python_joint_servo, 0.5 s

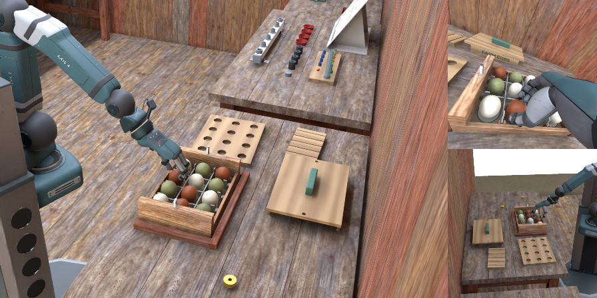R joints 71 -10 138 8 26, 227 -391 66, 30 -7 -95, -2 -100 6, 39, tips 15 20 125, 22 74 125, 4 73 125. Torso joints 469. Base. Camera -597 -1159 858, 68 50 -54, 62 -78 6
arm.servo_j([1.234, -0.172, 2.412, 0.138, 0.457])
arm.gripper.move(0.039)
arm.move_thumb(0.015, 0.020, 0.125)
arm.move_index(0.022, 0.074, 0.125)
arm.move_middle(0.004, 0.073, 0.125)
torso.move(0.469)
base.move(0.000, 0.000, 0.000)

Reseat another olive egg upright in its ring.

arm.servo_j([1.314, -0.226, 2.346, 0.252, 0.362])
arm.gripper.move(0.042)
arm.move_thumb(0.015, 0.018, 0.125)
arm.move_index(0.021, 0.075, 0.125)
arm.move_middle(0.004, 0.076, 0.125)
